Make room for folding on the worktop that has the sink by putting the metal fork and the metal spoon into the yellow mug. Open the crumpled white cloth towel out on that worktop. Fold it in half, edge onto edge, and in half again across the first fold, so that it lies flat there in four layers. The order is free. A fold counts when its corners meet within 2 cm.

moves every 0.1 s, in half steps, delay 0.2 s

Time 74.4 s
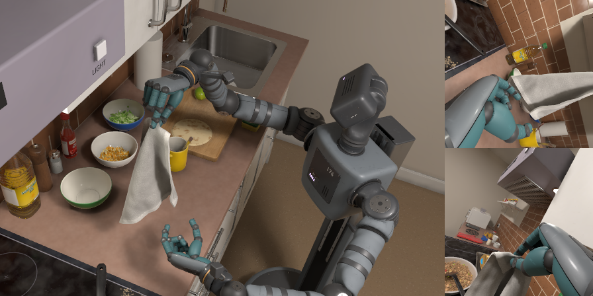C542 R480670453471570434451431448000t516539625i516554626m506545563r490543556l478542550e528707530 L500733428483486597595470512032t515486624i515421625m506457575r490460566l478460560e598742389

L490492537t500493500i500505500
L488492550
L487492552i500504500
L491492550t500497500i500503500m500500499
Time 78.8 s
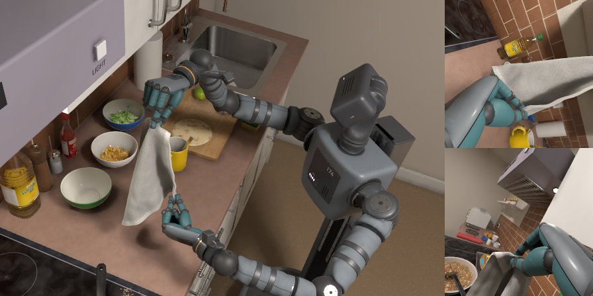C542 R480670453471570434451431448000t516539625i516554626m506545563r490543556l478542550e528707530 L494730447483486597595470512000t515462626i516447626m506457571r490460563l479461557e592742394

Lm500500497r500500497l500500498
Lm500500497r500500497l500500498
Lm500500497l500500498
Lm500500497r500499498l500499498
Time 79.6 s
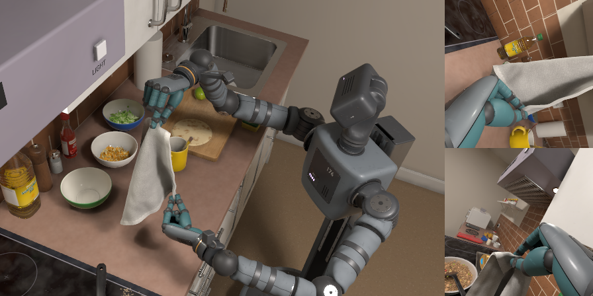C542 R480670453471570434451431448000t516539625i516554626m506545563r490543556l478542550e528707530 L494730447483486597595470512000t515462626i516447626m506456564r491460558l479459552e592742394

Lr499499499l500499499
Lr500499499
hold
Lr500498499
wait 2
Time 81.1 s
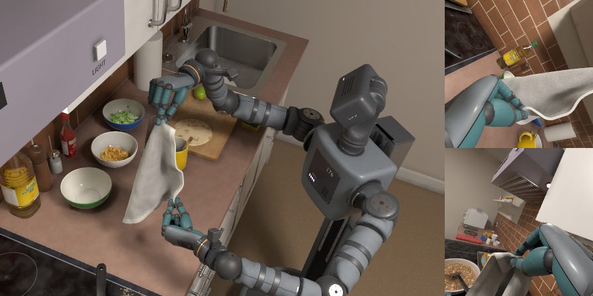C542 R483672459474568432443432454000t516539625i516554626m506545563r490543556l478542550e528711536 L494724439481498598597481518000t516462626i516447626m506455563r490457556l478458551e593736391

R522514529491506482500 L501450456469496519500
R520516525491506482500 L500446462471496518500
R519518524491508482500i506468484 L498444467471496518500
R520520521491508482500 L498442471470496521500
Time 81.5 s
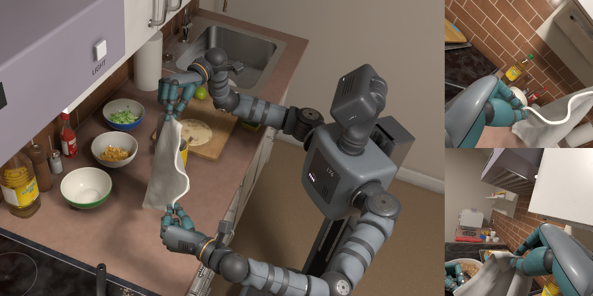C542 R488674466479566428431438463000t515539625i516554626m506545563r490543556l478542550e528715543 L494715427477518596597500523000t516462626i516447626m506455563r490457556l478458551e593728389

R518520517491508482500 L498442476470496521500
R517522514491508482500e510518522 L499442480471494518500e491452509
R516524512491508482500e509516525 L500442487471494518500
R515526508491508484500e507518517 L501442490469496519500
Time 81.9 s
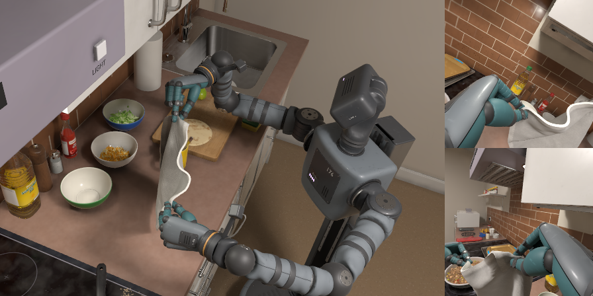C542 R492679471483563424421445472000t515539625i517554626m506545563r490543556l478542550e530719548 L493703420471536589595519524000t516462626i516447626m506455563r490457556l478458551e591719390

R514528504491508484500 L502442495469496519500
R513532502491508482500 L504442498472496520500
R512532498491508482500 L506442503472496520500
R512532496491508482500 L506442508471496518500
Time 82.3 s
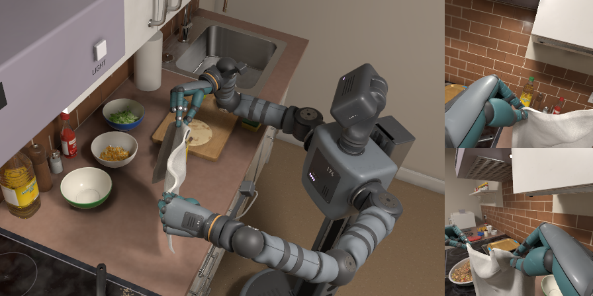C542 R495685472486559421413454481000t515539625i517554626m506545563r490543556l478542550e532723553 L492691417462551577590538520000t516462626i516447626m506455563r490457556l478458551e590709392

R510532493491508482500 L506444511469496519500
R508530489491508482500 L508444514470496521500
R508530485491508482500 L509444516472494520500
R506528481491508484500 L508446519471494518500
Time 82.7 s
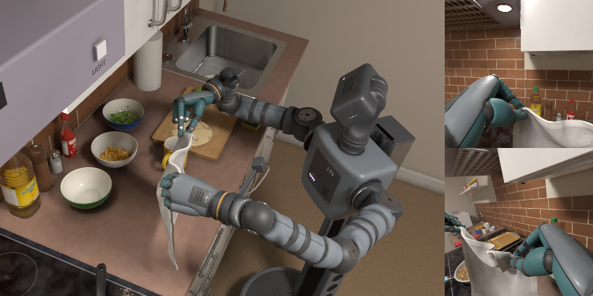C542 R497692471488555417407466490000t515539625i517554626m506545563r490543556l478542550e533728555 L492678418452561563583554512000t516462626i516447626m506455563r490457556l478458551e589701395

R504524478491508484500 L510446522469496519500
R501520472489508483500 L510448527471496518500
R501518468491508482500 L511448528471496518500
R502516465491508482500 L512448530470496521500
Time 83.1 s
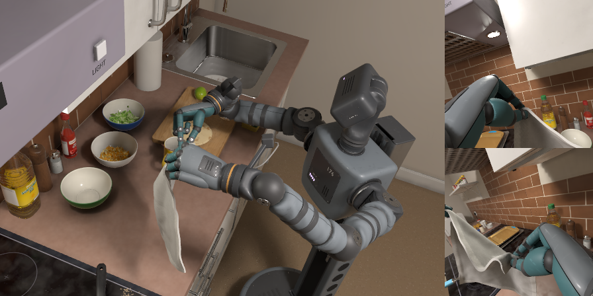C542 R497698467490550414402478499000t515539625i517554626m506545563r490543556l478542550e532731553 L492666421441566546574567500000t516462626i516447626m506455563r490457556l478458551e589694398

R500512466490510485500 L511452528472496520500e502468521
R500512470492508486500 L509460525476498515500
R500508479494504489500 L508470519483498511500
R501504488497502495500 L507484510492498506500
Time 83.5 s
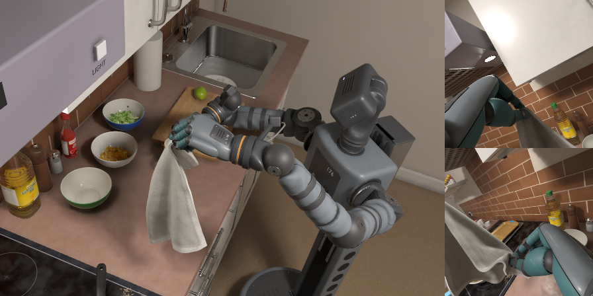C542 R497702460490544411401491506000t515539625i517554626m506545563r490543556l478542550e530733546 L493655427430565529565575486000t516462626i516447626m506455563r490457556l478458551e590687402

hold
hold
hold
hold
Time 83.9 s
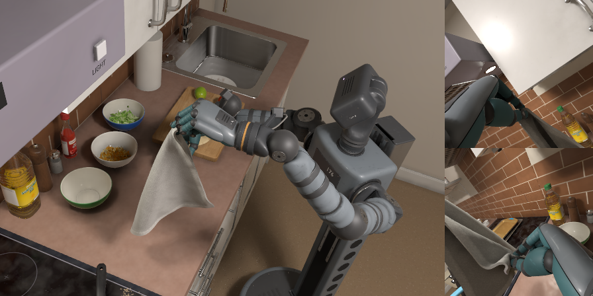C542 R496703456491542410400497509000t515539625i517554626m506545563r490543556l478542550e530734543 L494651429427564523561577481000t516462626i516447626m506455563r490457556l478458551e591684404

hold
hold
hold
hold
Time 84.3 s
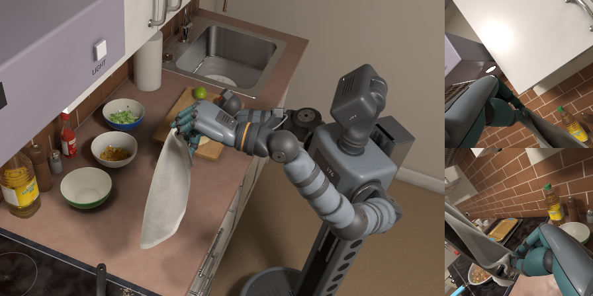C542 R496703457491542410400497509000t515539625i517554626m506545563r490543556l478542550e530734543 L494651429427564523561577481000t516462626i516447626m506455563r490457556l478458551e591684404

L505500502
hold
Rt504530486i505470485l500500501
Rt502513494i502487494m500499504r500498503l501499503 L504500500
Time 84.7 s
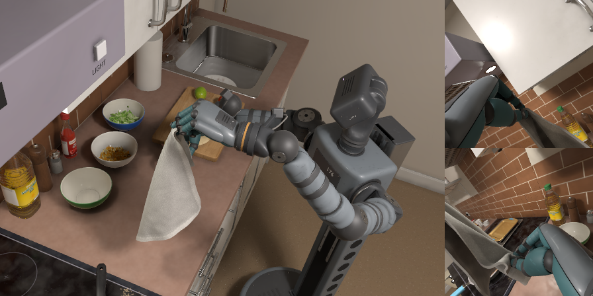C542 R496703457491542410400497509000t515539625i517554626m506545563r490543556l478542550e530734543 L494651429427564523561577481000t516462626i516447626m506455563r490457556l478458551e591684404

Rt501489499i499512499m500499509r500497508l501498507
Rt500477499i498523499m500500508r500498506l500498505
Rt500474500i498526499m500500508l500499503
Rt500482500i499518500m500499503r500500502l500500502
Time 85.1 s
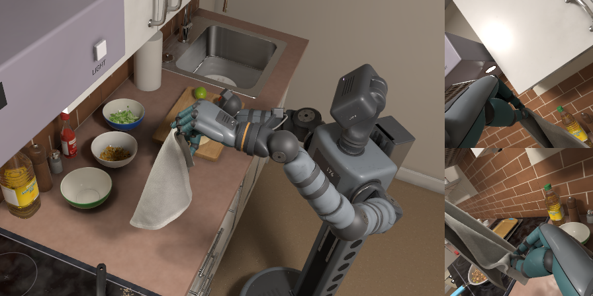C542 R496703457491542410400497509000t514538624i517556626m506544567r490541559l479540553e530734543 L494651429427564523561577481000t516462626i516447626m506455563r490457556l478458551e591685404

Rt500494500i500506500m500500502r500500502
Ri500499500m500500501
Rt500501500r500500502l500500502
hold
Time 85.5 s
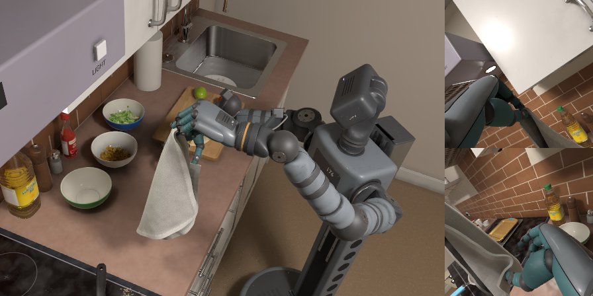C542 R496703457491542410400497509033t515514624i515580625m506543573r490541563l478539558e530734543 L494651429427564523561577481000t516462626i516447626m506455563r490457556l478458551e591685404

hold
Rr500499501
hold
hold
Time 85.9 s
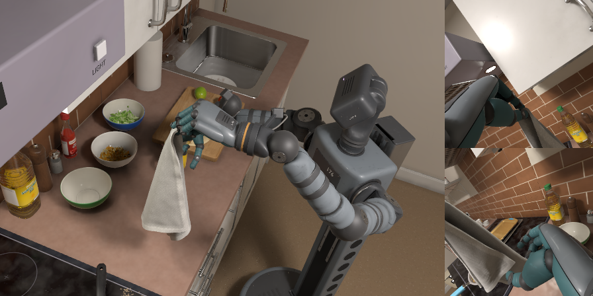C542 R496703457491542410400497509031t515515624i515578625m506543574r490541565l478539559e530734543 L494651429427564523561577481000t516462626i516447626m506455563r490457556l478458551e591685404

hold
hold
R504498507
R506494520
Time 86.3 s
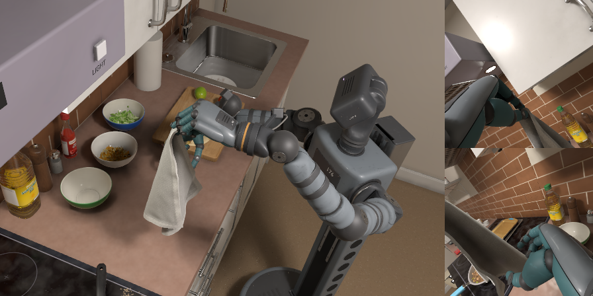C542 R496703457491542410400497509031t515515624i515578625m506543574r490540566l478539559e530734543 L494651429427564523561577481000t516462626i516447626m506455563r490457556l478458551e591685404

R506496536498500501500
R503508544494500501500
R500522546487500500500
R493536542482500501500e539542561
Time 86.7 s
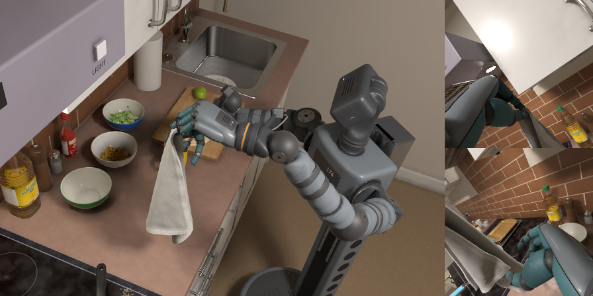C542 R497702461490542410400496509031t515515624i515578625m506543574r490540566l478539559e531734547 L494651429427564523561577481000t516462626i516447626m506455563r490457556l478458551e591685404

R490542533479500500500
R493540524482500501500
R496530518487500500500
R500514509
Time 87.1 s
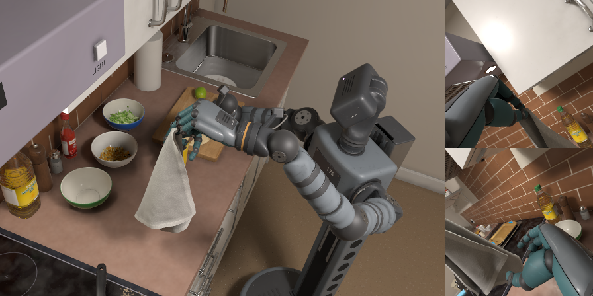C542 R495709470490530405400498509031t515515624i515578625m506543574r490540566l478539559e539743559 L494651429427564523561577481000t516462626i516447626m506455563r490457556l478458551e591684403

R501504502
hold
hold
hold
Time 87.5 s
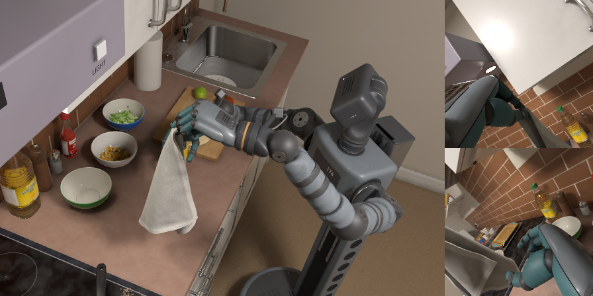C542 R494713472490524403400498509031t515515624i515578625m506543574r490540566l478539559e543747563 L494651429427564523561577481000t516462626i516447626m506455563r490457556l478458551e591685403

hold
R504498498
hold
hold
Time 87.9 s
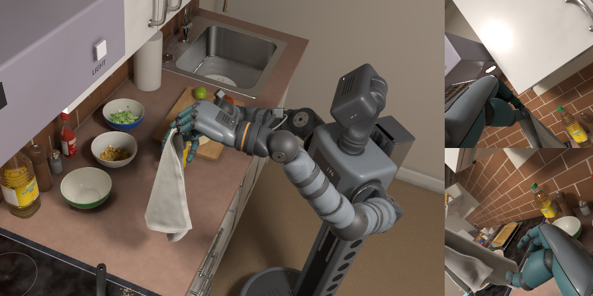C542 R494713472490524403400498509031t515515624i515578625m506543574r490540566l478539559e543747563 L494651429427564523561577481000t516462626i516447626m506455563r490457556l478458551e591685403

hold
hold
hold
hold
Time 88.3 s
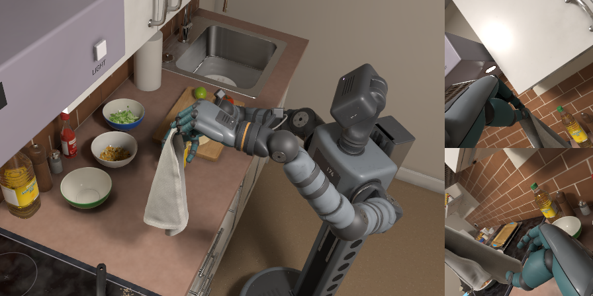C542 R494713472490524403400498509031t515515624i515578625m506543574r490540566l478539559e543747563 L494651429427564523561577481000t516462626i516447626m506455563r490457556l478458551e591685403

hold
hold
hold
hold
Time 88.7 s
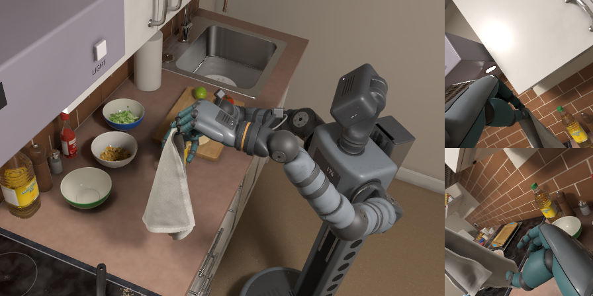C542 R494713472490524403400498509031t515515624i515578625m506543574r490540566l478539559e543747563 L494651429427564523561577481000t516462626i516447626m506455563r490457556l478458551e591685403

hold
hold
hold
hold
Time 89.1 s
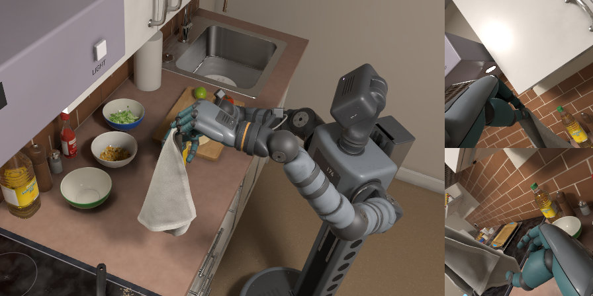C542 R494713472490524403400498509031t515515624i515578625m506543574r490540566l478539559e543747563 L494651429427564523561577481000t516462626i516447626m506455563r490457556l478458551e591685403

hold
hold
hold
hold
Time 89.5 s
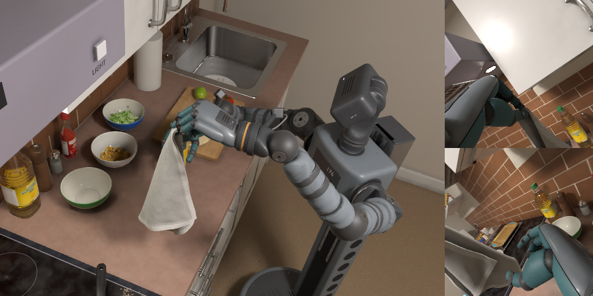C542 R494713472490524403400498509031t515515624i515578625m506543574r490540566l478539559e543747563 L494651429427564523561577481000t516462626i516447626m506455563r490457556l478458551e591685403

hold
hold
hold
hold
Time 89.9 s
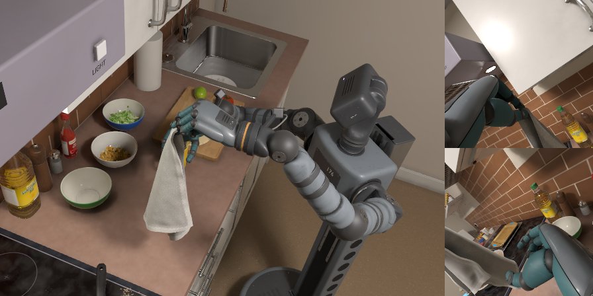C542 R494713472490524403400498509031t515515624i515578625m506543574r490540566l478539559e543747563 L494651429427564523561577481000t516462626i516447626m506455563r490457556l478458551e591685403

hold
hold
hold
hold
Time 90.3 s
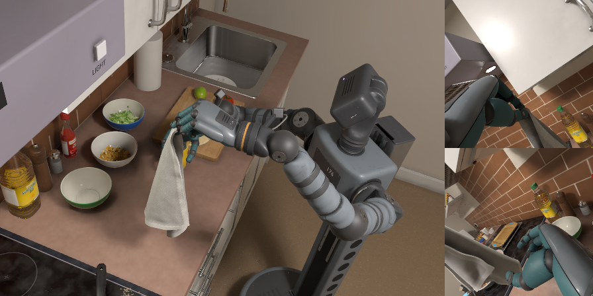C542 R494713472490524403400498509031t515515624i515578625m506543574r490540566l478539559e543747563 L494651429427564523561577481000t516462626i516447626m506455563r490457556l478458551e591685403

hold
hold
hold
hold
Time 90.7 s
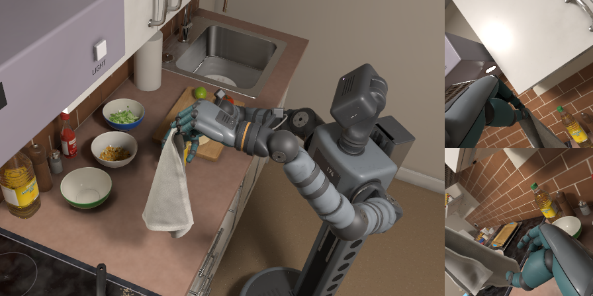C542 R494713472490524403400498509031t515515624i515578625m506543574r490540566l478539559e543747563 L494651429427564523561577481000t516462626i516447626m506455563r490457556l478458551e591685403

hold
hold
R509500486496498500500
R514500475493494499500
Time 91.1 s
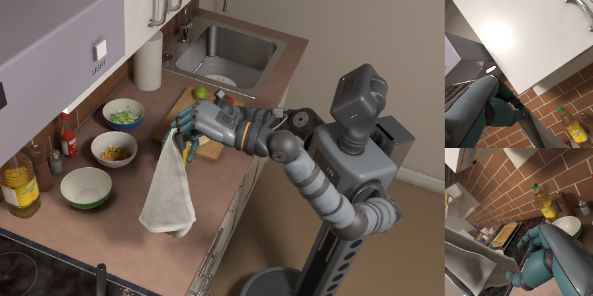C542 R494713472490524403400498509031t515515624i515578625m506543574r490540566l478539559e543747563 L494651429427564523561577481000t516462626i516447626m506455563r490457556l478458551e591685403

R518500465491492500500
R520500462489492501500
R520500465490492499500
R514500472493492499500
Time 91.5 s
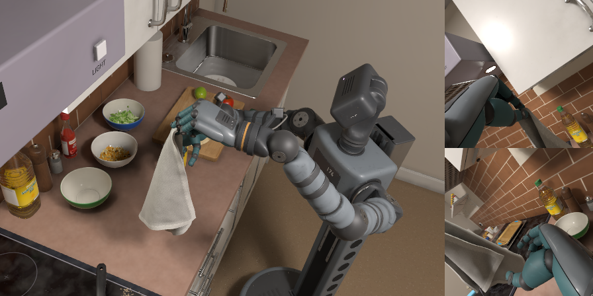C542 R496713467494519402400499506031t515515624i515578625m506543574r490540566l478539559e542749560 L494651429427564523561577481000t516462626i516447626m506455563r490457556l478458551e591685403

R508498485496496500500
hold
hold
hold
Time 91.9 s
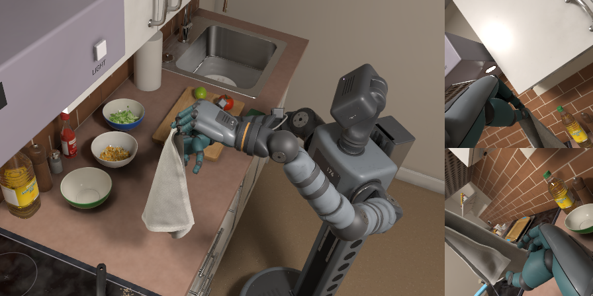C542 R498713461499514401400500501031t515515624i515578625m506543574r490540566l478539559e542752555 L494651429427564523561577481000t516462626i516447626m506455563r490457556l478458551e591684403

R504500500
hold
hold
hold
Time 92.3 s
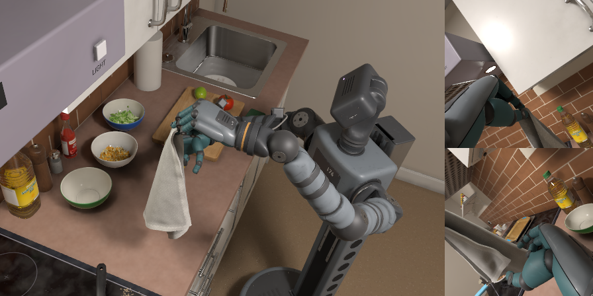C542 R499713461499514401400500501031t515515624i515578625m506543574r490540566l478539559e542752555 L494651429427564523561577481000t516462626i516447626m506455563r490457556l478458551e591684403

hold
hold
hold
hold
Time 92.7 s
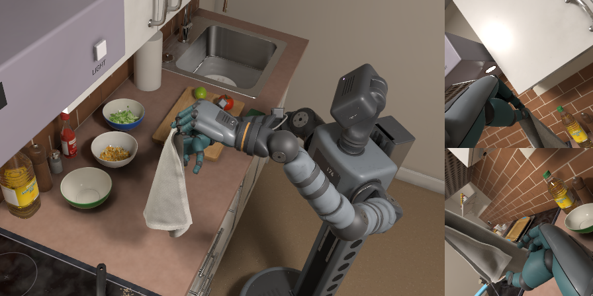C542 R499713461499514401400500501031t515515624i515578625m506543574r490540566l478539559e542752555 L494651429427564523561577481000t516462626i516447626m506455563r490457556l478458551e591685403

hold
hold
hold
hold
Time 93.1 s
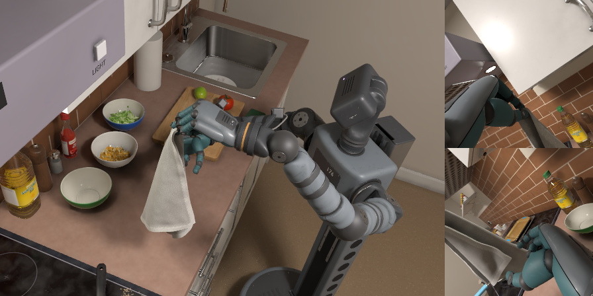C542 R499713461499514401400500501031t515515624i515578625m506543574r490540566l478539559e542752555 L494651429427564523561577481000t516462626i516447626m506455563r490457556l478458551e591685403

hold
hold
hold
hold
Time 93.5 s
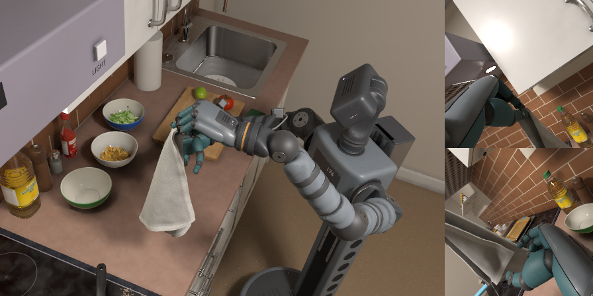C542 R499713461499514401400500501031t515515624i515578625m506543574r490540566l478539559e542752555 L494651429427564523561577481000t516462626i516447626m506455563r490457556l478458551e591685403

hold
hold
hold
hold
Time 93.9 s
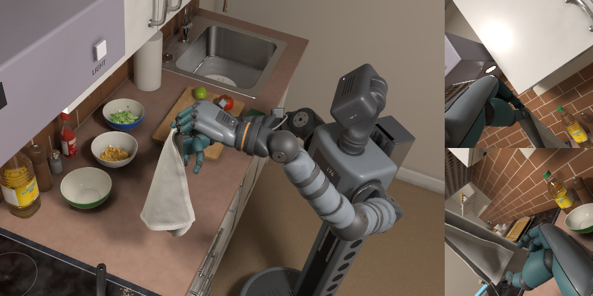C542 R499713461499514401400500501031t515515624i515578625m506543574r490540566l478539559e542752555 L494651429427564523561577481000t516462626i516447626m506455563r490457556l478458551e591685403

hold
hold
hold
hold
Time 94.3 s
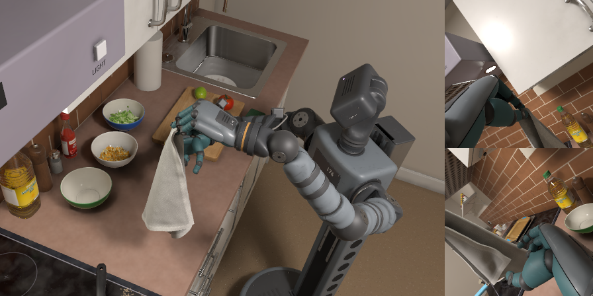C542 R499713461499514401400500501031t515515624i515578625m506543574r490540566l478539559e542752555 L494651429427564523561577481000t516462626i516447626m506455563r490457556l478458551e591685403

hold
hold
hold
hold
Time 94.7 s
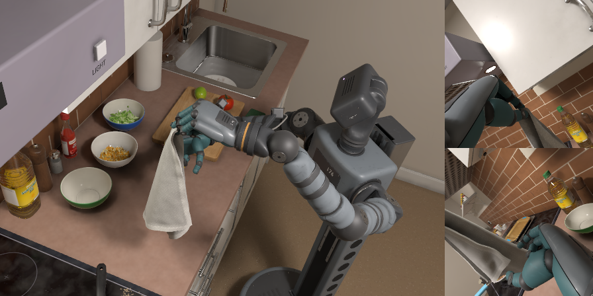C542 R499713461499514401400500501031t515515624i515578625m506543574r490540566l478539559e542752555 L494651429427564523561577481000t516462626i516447626m506455563r490457556l478458551e591685403

hold
hold
hold
hold
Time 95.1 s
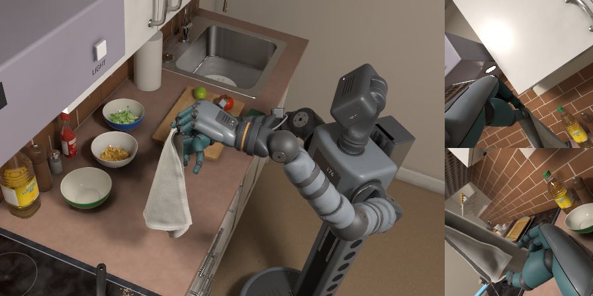C542 R499713461499514401400500501031t515515624i515578625m506543574r490540566l478539559e542752555 L494651429427564523561577481000t516462626i516447626m506455563r490457556l478458551e591685403

hold
hold
hold
hold
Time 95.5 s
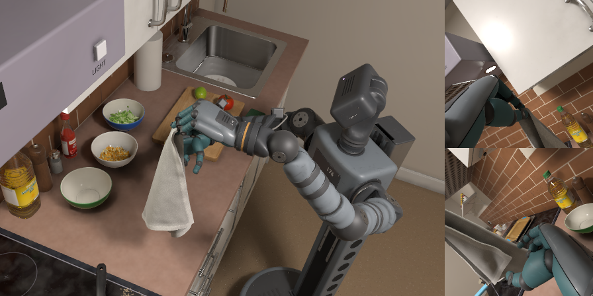C542 R499713461499514401400500501031t515515624i515578625m506543574r490540566l478539559e542752555 L494651429427564523561577481000t516462626i516447626m506455563r490457556l478458551e591685403

hold
hold
hold
hold
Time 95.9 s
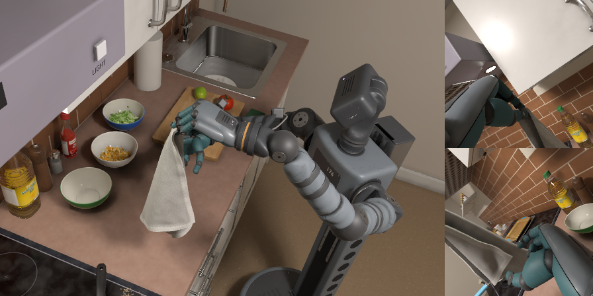C542 R499713461499514401400500501031t515515624i515578625m506543574r490540566l478539559e542752555 L494651429427564523561577481000t516462626i516447626m506455563r490457556l478458551e591685403

hold
hold
hold
hold
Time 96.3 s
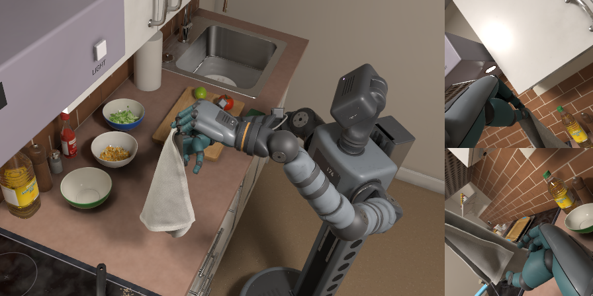C542 R499713461499514401400500501031t515515624i515578625m506543574r490540566l478539559e542752555 L494651429427564523561577481000t516462626i516447626m506455563r490457556l478458551e591685403

hold
hold
hold
hold
